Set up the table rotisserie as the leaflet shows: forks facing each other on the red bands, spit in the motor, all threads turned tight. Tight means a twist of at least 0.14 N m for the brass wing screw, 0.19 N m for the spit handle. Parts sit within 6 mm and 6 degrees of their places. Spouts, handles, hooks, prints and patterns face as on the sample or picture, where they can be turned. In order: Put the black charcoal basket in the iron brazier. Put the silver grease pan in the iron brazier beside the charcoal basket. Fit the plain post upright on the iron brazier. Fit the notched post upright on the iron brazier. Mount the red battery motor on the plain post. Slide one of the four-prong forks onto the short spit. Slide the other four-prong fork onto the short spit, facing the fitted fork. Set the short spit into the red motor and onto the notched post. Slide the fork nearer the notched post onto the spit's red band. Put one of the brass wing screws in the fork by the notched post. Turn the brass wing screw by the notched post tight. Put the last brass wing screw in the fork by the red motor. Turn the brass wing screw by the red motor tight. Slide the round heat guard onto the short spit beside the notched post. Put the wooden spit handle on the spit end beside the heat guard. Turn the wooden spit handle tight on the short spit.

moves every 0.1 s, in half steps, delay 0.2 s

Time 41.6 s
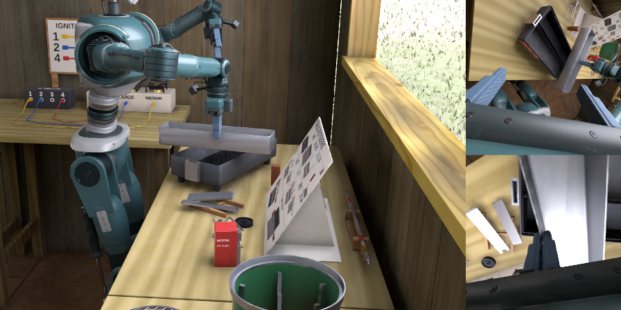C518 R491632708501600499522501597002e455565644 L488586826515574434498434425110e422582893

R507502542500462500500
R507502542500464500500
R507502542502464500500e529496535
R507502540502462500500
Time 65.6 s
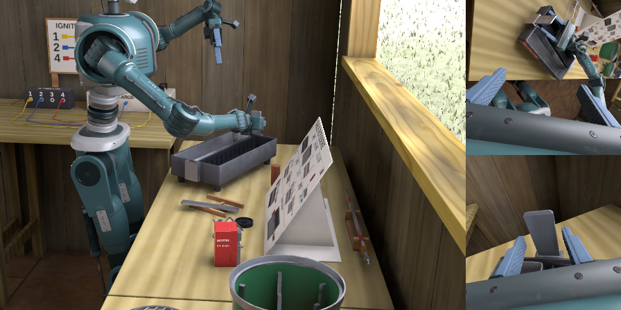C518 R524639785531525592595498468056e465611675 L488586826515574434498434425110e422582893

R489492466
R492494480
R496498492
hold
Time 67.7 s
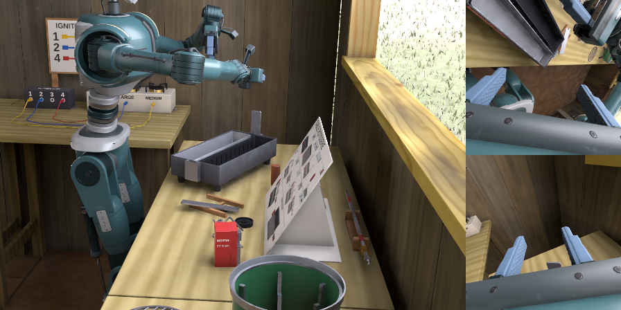C518 R521594777532525592595499468056e471570660 L480588782499573432498432427110e455592877

R500404500 L488504428498506506500
R500412502 L493502452
R498428502 L497500478498502502500
R498452502
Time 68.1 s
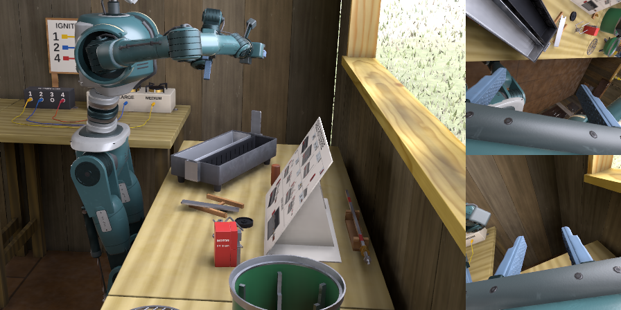C518 R521573777532525592595499468056e469554660 L478588764492573432498431427110e470594862

R500478500
hold
R502500500
L500500500
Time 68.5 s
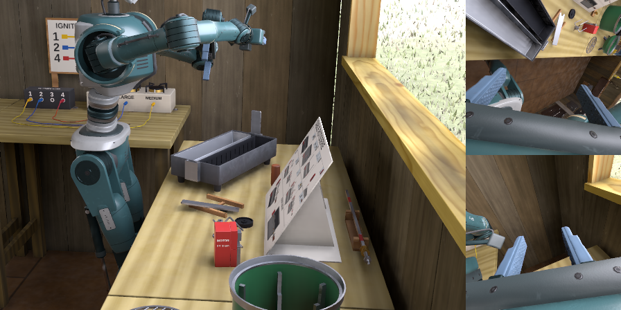C518 R521565777532525592595499468056e467547661 L477588763491572431498431428110e471595860

R500500500 B498498500
B488493500
B473487499
B463482499
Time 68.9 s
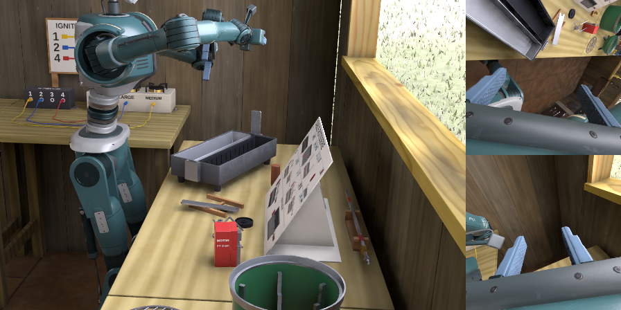C518 R520565777532525592595499468056e467548661 L477588762491572431498431428110e471595860

B462481499
B470484500
B485492500
hold
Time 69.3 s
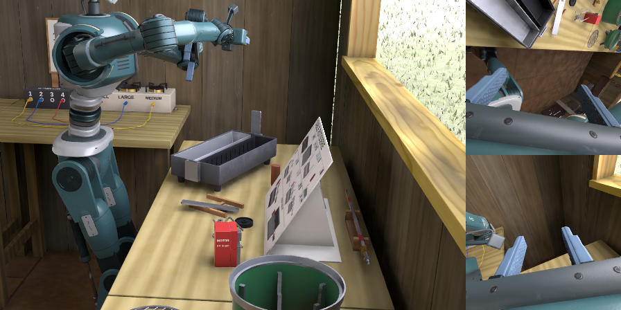C518 R504564769532524592595499468056e453548655 L461588755491572431498431428110e458595853

hold
hold
hold
hold
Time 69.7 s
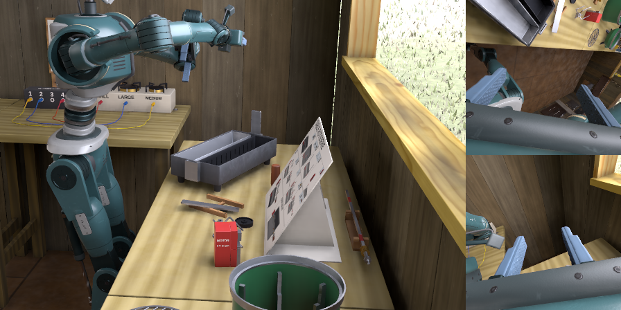C518 R503565769532525591595499467056e449548653 L460588754491572431498431428110e454595852

hold
hold
R501496478498504504491
R501490450494508510500
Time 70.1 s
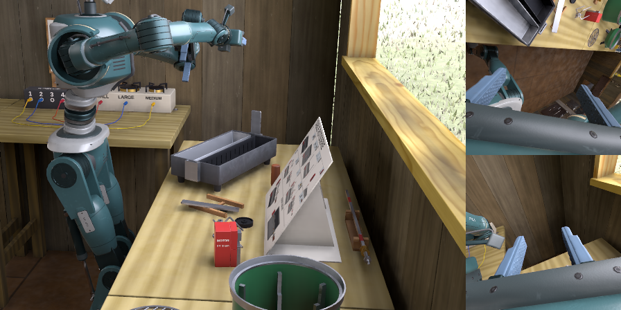C518 R503565769532525592595499468056e450548653 L460588754491572431498431428110e454595852

R502486420490514516500
R500486400486518520500
R501488390483520522500
R501494388485520524500
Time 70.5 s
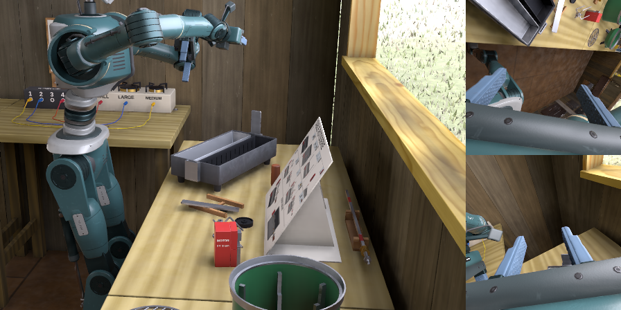C518 R504563756536532588592505460055e444543648 L460588754491572431498431428110e454595852

R503500386485520524500
R501504386485518524500
R501504386483518522500e445490471
R501506386483520522500
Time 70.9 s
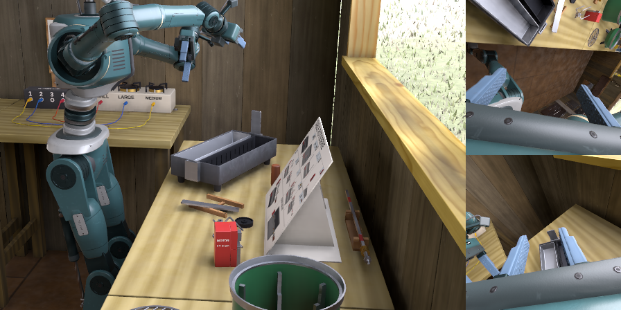C518 R504561732542547578583515447047e429537638 L460588754491572431498431428110e454595852

R499504388483520524500
R499508386485520524500
R499514388485520524500
R499528392483520524500
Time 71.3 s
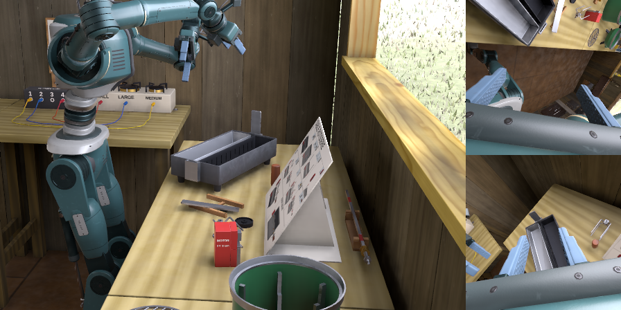C518 R503562708543562566572521434047e419537632 L460588754491572431498431428110e454595852

R498548404481522526500e494520488
R498568420481522526500e500526488
R499590440483522526500e508526492
R499602456483522524500e516526496
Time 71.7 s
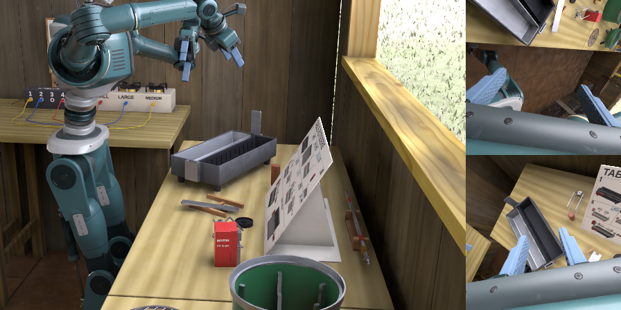C518 R503570687539576552556525421047e414540628 L460588754491572431498431428110e454595852

R497610466483520524500e518530496
R497610472485520522500e520528498
R497610472485520522500e526528503
R497608472485518522500e528526505
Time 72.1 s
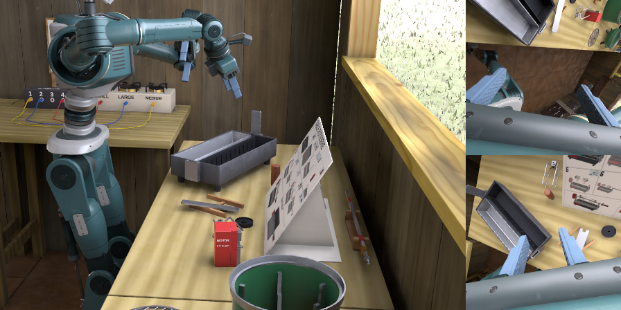C518 R502592677532588537539523411047e416546627 L460588754491572431498431428110e454595852

R497608474485518522500e534524509
R497608474485520522500e536528511
R495608474485520522500e540528515
R495608472485520522500e544530519
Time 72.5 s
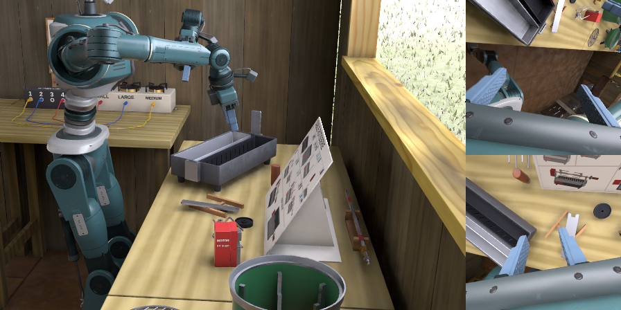C518 R502612672522594525524520405047e422551628 L460588754491572431498431428110e454594852

R495606474485518522500e542536519
R495608474485518522500e545544523
R495608474485520522500
R495604474485520522500
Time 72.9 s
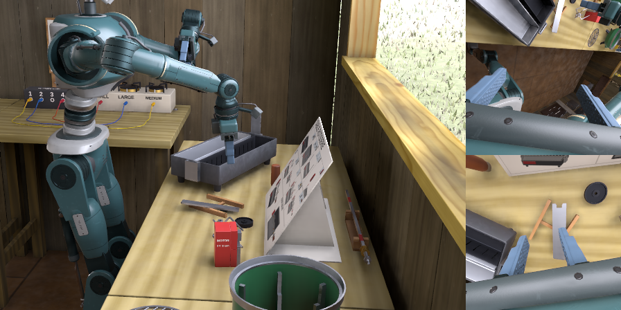C518 R501638666507599511506511401047e431558631 L460588754491572431498431428110e454595852

R494584480488514518500
R496558486492510512500
R498530492496506506500
hold
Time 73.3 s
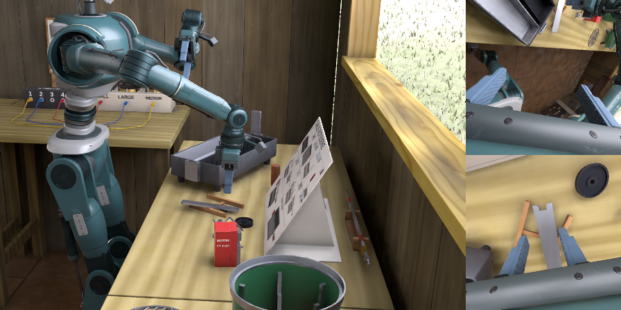C518 R500658661493600502493501400047e441567638 L460588754491572431498431428110e454595852

hold
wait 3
R502500500
hold
hold
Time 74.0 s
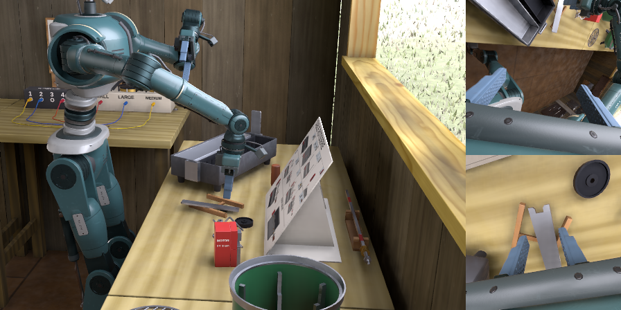C518 R500660660492600501491500400047e442569639 L460588754491572431498431428110e454595852

hold
R500514500
R500528500498500500500
R500540500
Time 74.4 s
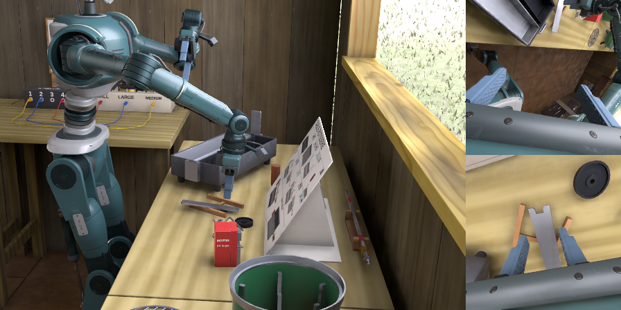C518 R500660660492600501491500400047e443569640 L460588754491572431498431428110e454595852

R500546502
R500544500
R500536500
R500522500
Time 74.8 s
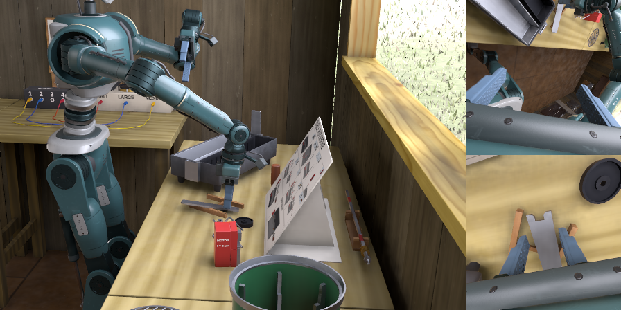C518 R501669660492600500491499400047e444573642 L460588754491572431498431428110e454595852

hold
hold
hold
R500502500500500500460
R500502500500500500460
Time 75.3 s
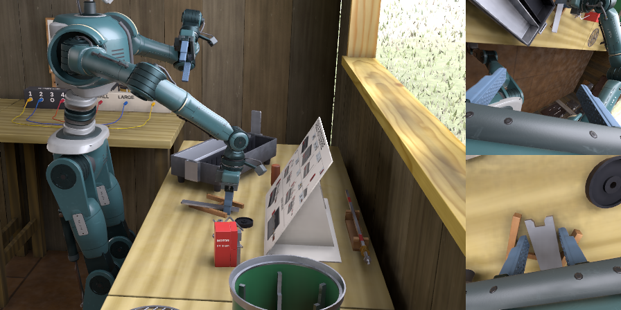C518 R501673660492600500491499400047e445576643 L460588754491572431498431428110e454594852

R500502498500500500460
R498502496498500502462
hold
hold
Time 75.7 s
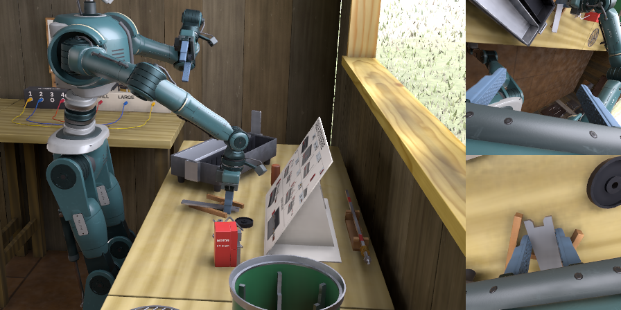C518 R501673661492600501491500400037e445577643 L460588754491572431498431428110e454595852

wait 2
R498486498
R498466498500500500500
R502438502502500498500
R502422506504496494500e471470469
